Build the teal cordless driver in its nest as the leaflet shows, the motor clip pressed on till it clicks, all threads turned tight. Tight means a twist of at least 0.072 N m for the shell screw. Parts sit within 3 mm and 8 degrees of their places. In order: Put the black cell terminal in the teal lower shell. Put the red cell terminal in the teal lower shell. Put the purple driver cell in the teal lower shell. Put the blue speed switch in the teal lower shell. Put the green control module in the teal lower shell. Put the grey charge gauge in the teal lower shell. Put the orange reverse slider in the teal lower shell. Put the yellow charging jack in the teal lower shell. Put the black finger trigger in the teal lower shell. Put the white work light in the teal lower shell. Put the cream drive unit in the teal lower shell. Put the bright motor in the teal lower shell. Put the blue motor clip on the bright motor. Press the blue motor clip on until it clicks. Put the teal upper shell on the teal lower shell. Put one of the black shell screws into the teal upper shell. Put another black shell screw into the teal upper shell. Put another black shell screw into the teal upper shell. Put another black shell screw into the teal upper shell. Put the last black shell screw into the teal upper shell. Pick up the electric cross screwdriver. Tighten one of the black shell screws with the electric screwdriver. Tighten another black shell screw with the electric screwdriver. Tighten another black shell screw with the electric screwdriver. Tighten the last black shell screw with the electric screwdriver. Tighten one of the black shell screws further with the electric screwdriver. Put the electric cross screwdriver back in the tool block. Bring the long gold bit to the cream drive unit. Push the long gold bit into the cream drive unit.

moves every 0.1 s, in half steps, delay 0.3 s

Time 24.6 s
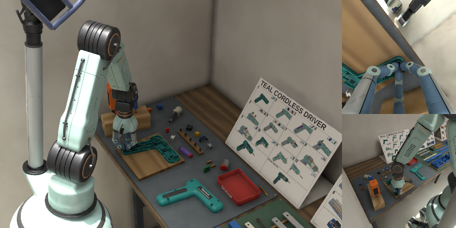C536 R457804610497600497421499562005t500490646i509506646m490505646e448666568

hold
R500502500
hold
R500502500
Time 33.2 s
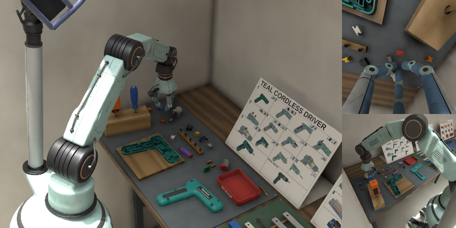C536 R495795664500600500465500594012t500486646i513508646m489506646e463691594

R500490500
R500496500
hold
hold
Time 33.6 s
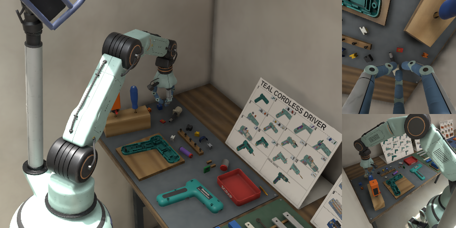C536 R495788664500600500465500594012t500486646i513508646m489506646e461688592

Ri501500501m499501501
Rt500491504i509505504m491505504
Rt500468507i527515506m472516506
Rt500449504i545526503m454527503
Rt500445497i548528497m450529497
Rt500462494i535520494m464521494
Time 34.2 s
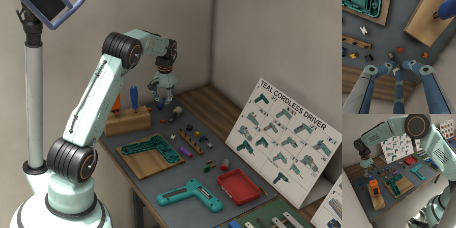C536 R495788664500600500465500594022t500481649i517510649m484509649e461688592

Rt500479494m481511494
Rt500492497
hold
hold
